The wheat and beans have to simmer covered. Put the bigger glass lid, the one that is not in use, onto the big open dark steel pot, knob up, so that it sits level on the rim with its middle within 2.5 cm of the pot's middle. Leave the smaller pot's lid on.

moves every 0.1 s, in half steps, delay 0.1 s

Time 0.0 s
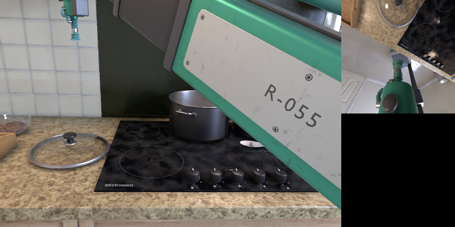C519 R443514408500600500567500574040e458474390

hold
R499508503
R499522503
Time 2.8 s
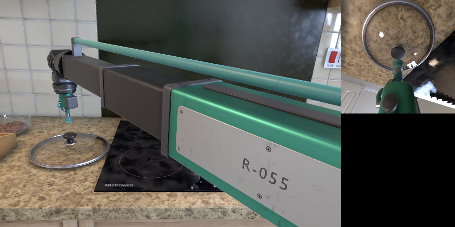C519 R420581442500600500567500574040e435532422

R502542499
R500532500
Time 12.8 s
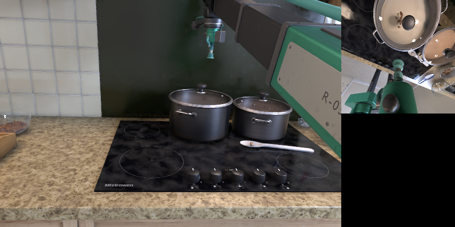C519 R535528472500600500567500574040e537486448

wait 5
R500502500
hold
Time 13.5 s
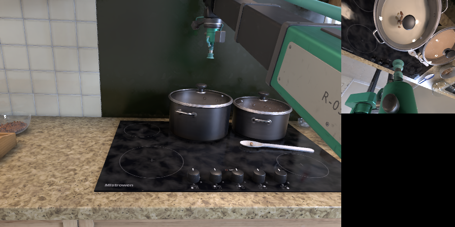C519 R535528472500600500567500574040e537486448

hold
hold
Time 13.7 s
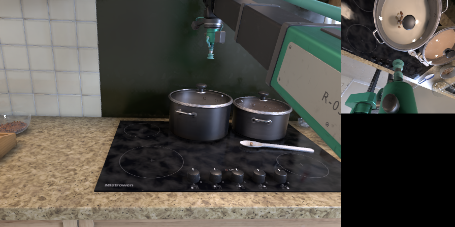C519 R535528472500600500567500574040e537486448

hold
hold
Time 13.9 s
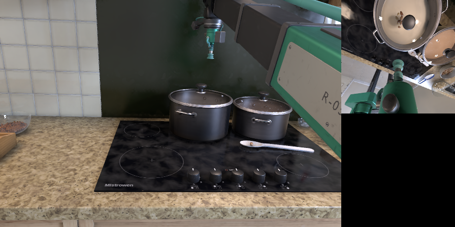C519 R535528472500600500567500574040e537486448

hold
hold
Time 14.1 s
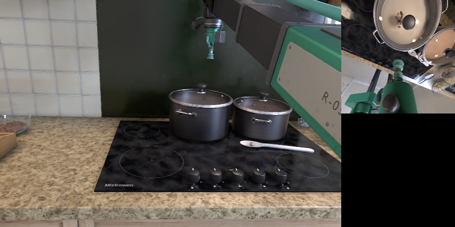C519 R535528472500600500567500574040e537486448

hold
hold
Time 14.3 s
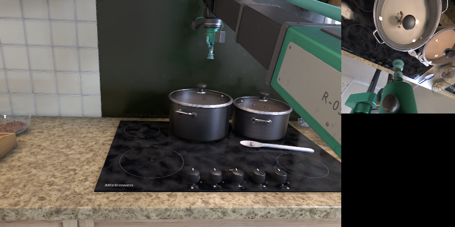C519 R535528472500600500567500574040e537486448

done
